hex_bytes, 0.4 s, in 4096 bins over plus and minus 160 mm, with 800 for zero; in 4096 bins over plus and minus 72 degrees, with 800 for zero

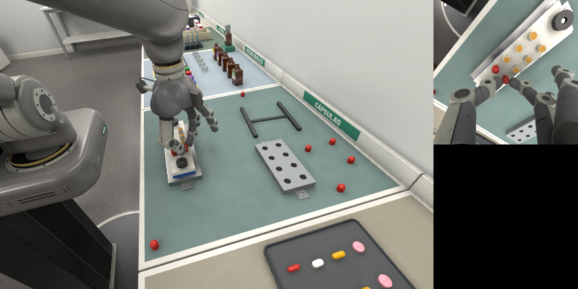R -103 338 407, 0 100 0, 51 0 86, 11, tips 0 -19 176, 30 95 176, 0 16 178, -30 96 176. Base. Camera 407, -4 65 76, 100 6 0

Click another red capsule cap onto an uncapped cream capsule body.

81A80077D80080080DD658007BF8018008FB76F80084F8028008E477B800800800
